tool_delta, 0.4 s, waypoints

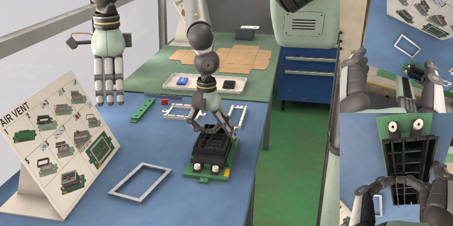R 102 603 1281, 0 100 0, 96 0 -27, 0, tips 0 -10 129, 23 83 143, 0 6 131, -23 92 138. L -147 354 1017, 0 100 -1, -6 1 100, 126, tips 0 76 145, 23 -74 147, 0 -74 147, -23 -74 147. Base. Camera 679, -1 38 92, 100 2 0

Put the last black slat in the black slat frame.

R500500500500500500507t500494500i500501499m500506500r500501500 L500500500 B500500500
